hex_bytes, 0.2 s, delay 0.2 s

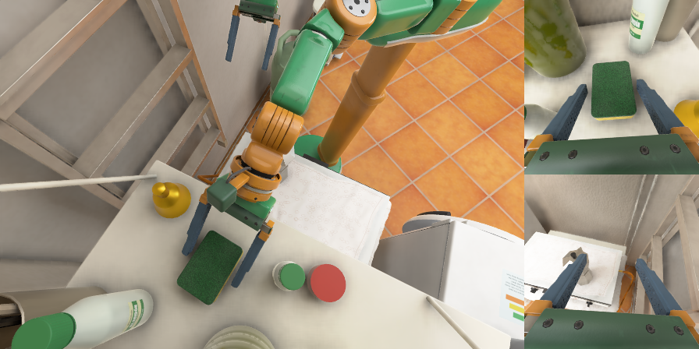R -28 479 475, -24 56 -79, -96 1 29, 80. L -68 418 12, -40 62 -68, -86 -1 51, 80. Camera 849, 2 94 35, 100 -2 0

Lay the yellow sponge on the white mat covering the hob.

7FE8017FC8008008000017FB806801800800800000
